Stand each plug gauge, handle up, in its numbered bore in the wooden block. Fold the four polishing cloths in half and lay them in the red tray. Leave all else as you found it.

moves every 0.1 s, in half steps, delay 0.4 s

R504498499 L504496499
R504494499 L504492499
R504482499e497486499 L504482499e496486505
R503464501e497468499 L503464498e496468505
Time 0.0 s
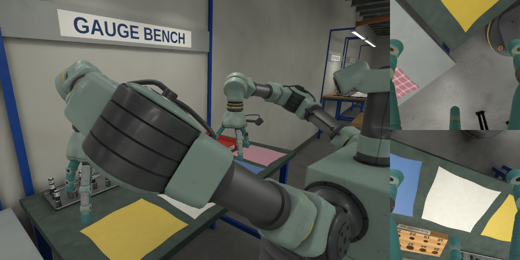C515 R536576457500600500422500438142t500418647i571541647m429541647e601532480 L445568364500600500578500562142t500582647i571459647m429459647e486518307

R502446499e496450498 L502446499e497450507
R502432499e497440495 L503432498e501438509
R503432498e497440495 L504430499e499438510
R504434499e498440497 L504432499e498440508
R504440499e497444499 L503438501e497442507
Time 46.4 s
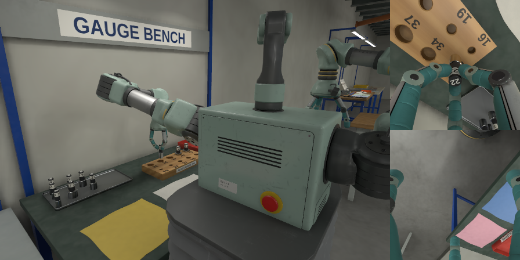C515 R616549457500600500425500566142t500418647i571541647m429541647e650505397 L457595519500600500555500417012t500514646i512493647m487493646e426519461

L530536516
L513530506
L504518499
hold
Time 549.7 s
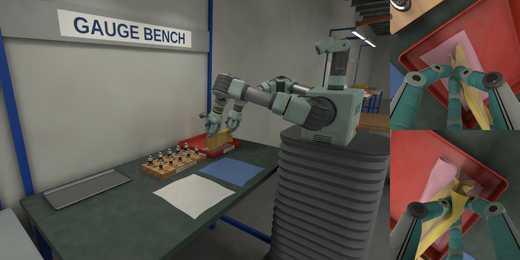C515 R557602618476595522571532437004t500493646i509507647m491507647e638526620 L522598583475594523430466563005t500508646i510493647m490493647e533520501

R475500524507500507500 L472500523505500508500
R475498524507500507500 L473500525507500507500
R475500524507500507500 L475500524507500507500
R475500524507500507500 L475500524507500507500
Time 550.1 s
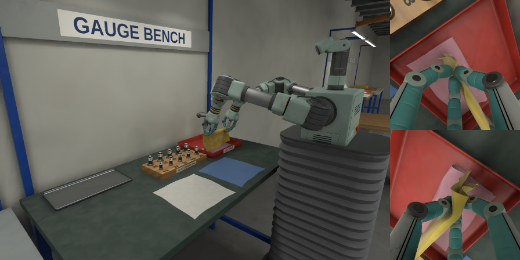C515 R552602622472593525569537438004t500493646i509507647m491507647e637528619 L517598588472592526431461562005t500508646i510493647m490493647e534522504

R475502521506500506500 L474502522507500507500
R475502521504500507500 L475502521506500506500
R477502523504500507500 L475502521506500506500
R478502522505500508500 L477502523504500507500
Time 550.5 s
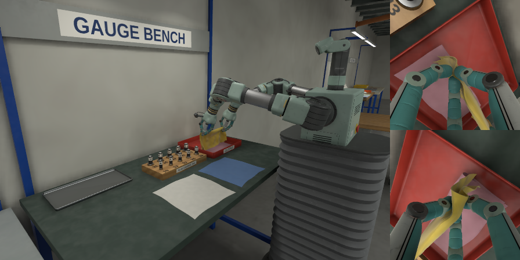C515 R548602627469591528568542440004t500493646i509507647m491507647e635530618 L512598592468590529433457560005t500508646i510493647m490493647e534524506

R478502522507500507500 L478504522504500507500
R479504519506500506500 L479506519505500508500
R479504519506500506500 L479506519507500507500
R480504518506500506500 L479508519507500507500
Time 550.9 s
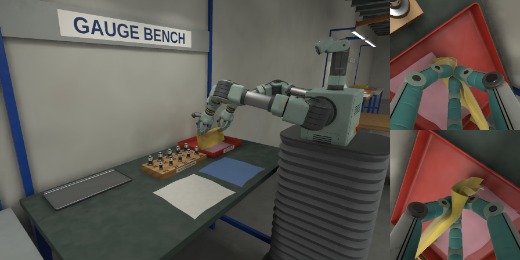C515 R543603631466589531566546441004t500493646i509507647m491507647e632532617 L507599596465588532435453559005t500508646i510493647m490493647e535527508

R480506518507500507500 L480508518506500506500
R482508517505500508500 L482510517506500506500
R484510515504500507500 L483510514506500506500
R485510514504500507500 L483512514506498506500
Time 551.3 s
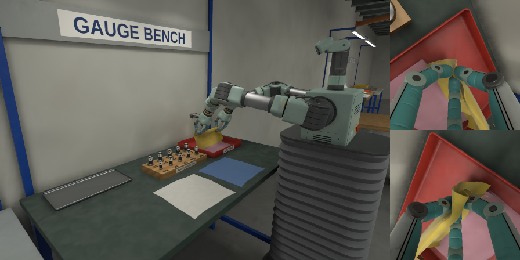C515 R539604634463587533565550442004t500493646i509507647m491507647e630535616 L503600600462586535437448558005t500508646i510493647m490493647e536530511

R484508513506500506500 L485514514504500507500
R484510513506500506500 L485514514504500507500
R484512513506500506500 L485514514504500507500
R487514513504500507500 L486516512505500504500
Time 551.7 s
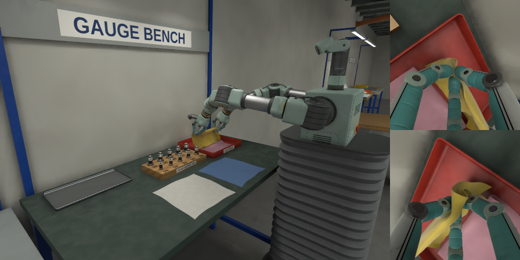C515 R536605637460584536563554444004t500493646i509507647m491507647e629537615 L500602603459583537438445556005t500508646i510493647m490493647e536533513

R489514512504500507500 L488518510505500504500
R489516509504500507500 L489518509505500504500
R489516509505500504500 L489520509503500505500
R491516508505500504500 L491520508503500505500
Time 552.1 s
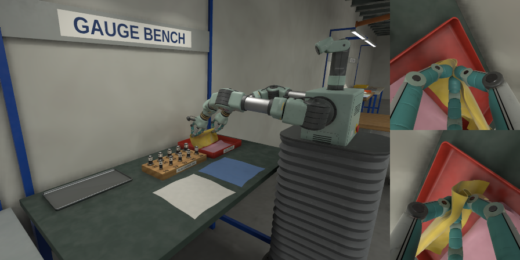C515 R533608640458582538561557445004t500493646i509507647m491507647e627540614 L497605605457581539440442554005t500508646i510493647m490493647e537537515

R493516507505500504500 L491518508503500505500
R494518506 L492520505505500504500
R494518506503500505500 L493518504505500504500
R494518506503500505500 L493520504
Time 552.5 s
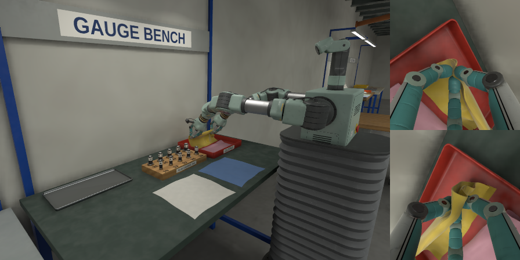C515 R531610642455580540559560447004t500493646i509507647m491507647e626544613 L495608608455579541441439553005t500508646i510493647m490493647e538541517

R494516506503500505500 L496518505502500503500
R495514503 L496516505502500503500
R498508501502500503500 L498510501
R502504499
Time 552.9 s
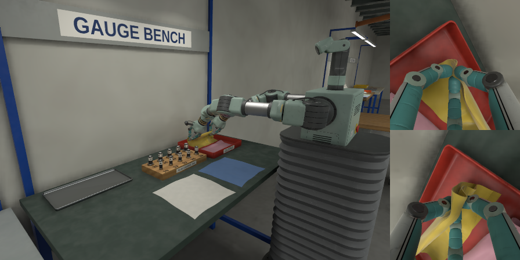C515 R529614644454578542558562448004t500493646i509507647m491507647e625547612 L493612609453578543442437552005t500508646i510493647m490494647e539544518

L502500496
hold
hold
hold
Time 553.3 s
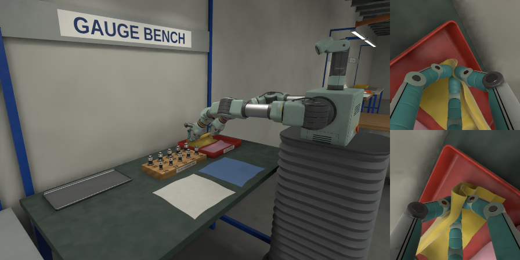C515 R528616644452577543557564449004t500493646i509507647m491507647e624550611 L492615610452577543443436551005t500508646i510493647m490494647e541548520

hold
L504496495
R505496497
hold
hold
L504496495
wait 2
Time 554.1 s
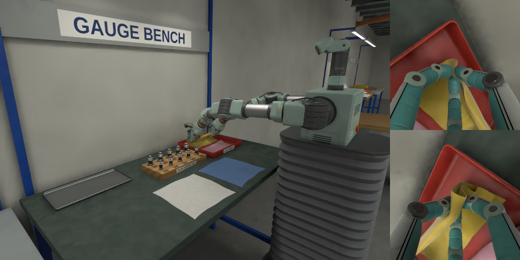C515 R528617645452576543557565449004t500493646i509507647m491507647e624550612 L492615610452576544443435551005t500508646i510493647m490494647e541548520

R500500500 L503500498
R497504502 L500506500
R493508504 L498512501
R493510507 L497514502
R491510508 L497514502
R491510508 L497516502
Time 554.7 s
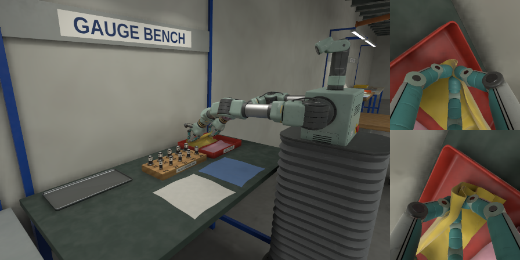C515 R528617645452576543557565449004t500493646i509507647m491507647e624550612 L492615610452576544443435551005t500508646i510493647m490494647e540548520

R490510507 L497516502
R493510507 L494516502
R492508505 L497514502
R496508505 L498512501
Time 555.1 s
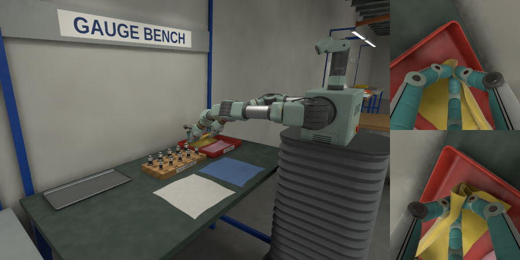C515 R526618646452576543557564449004t500493646i509507647m491507647e622553609 L491618611452576543443436551005t500508646i510493647m490494647e542551521

hold
R502500499 L502502496
hold
hold
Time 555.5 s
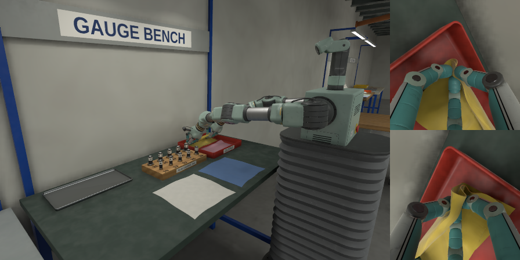C515 R524621648452576543557564449004t500493646i509507647m491507647e619556606 L489621612453577544443436551005t500508646i510493647m490494647e545555524

hold
hold
hold
R507496496 L507494493
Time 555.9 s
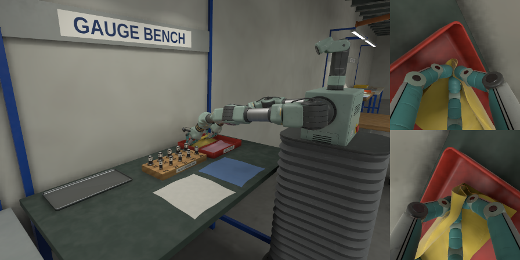C515 R523622649452576543557565449004t500493646i509507647m491507647e618557604 L488622613452576543443436551005t500508646i510493647m490494647e546557525

hold
R507494496
hold
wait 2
Lt500508500
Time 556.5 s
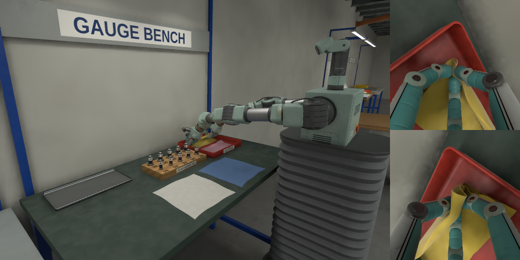C515 R523622648452576543557565449004t500493646i509507647m491507647e618557604 L488622613452576544443435551005t500508646i510493647m490494647e546557525

Lt500508498
Lt500508498
Lt500511500
Lt500514502
Lt500515502
Lt500516501
